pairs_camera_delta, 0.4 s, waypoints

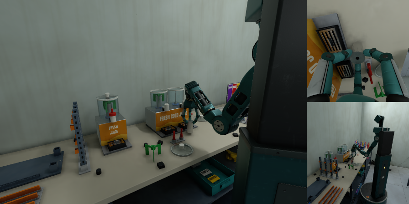R 243 123 936, 4 97 25, -21 25 -95, 33, tips 0 -25 152, 21 12 153, -21 12 153. Base. Camera 452, -4 -97 -24

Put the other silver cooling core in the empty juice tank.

position x=+62 y=-62 z=-4 rotation rx=+1.4 ry=+5.4 rz=+1.5 grip=-15 thumb thumb_x=+0 thumb_y=+14 thumb_z=-6 index index_x=-19 index_y=-11 index_z=-10 middle middle_x=+19 middle_y=-11 middle_z=-10 | base forward=+0 left=+0 turn_left=+0.0
